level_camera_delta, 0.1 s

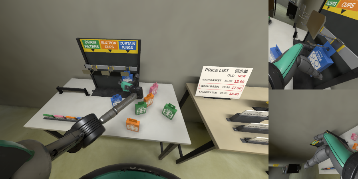R 99 -132 313, -97 0 24, 23 30 92, 96, tips 15 -12 123, 21 106 124, 4 106 125, -13 107 122, -28 104 102. L -58 465 591, 8 38 92, 100 1 -9, 96, tips 15 12 123, 24 -105 125, 6 -107 125, -10 -40 66, -22 -39 59. Base. Head 6 43. Camera 653, 0 69 73, 100 0 0

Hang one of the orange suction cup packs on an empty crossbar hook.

R499500499 L496499462500500500500t500500500i500500500m500500500r500500500l501501500 B500500500
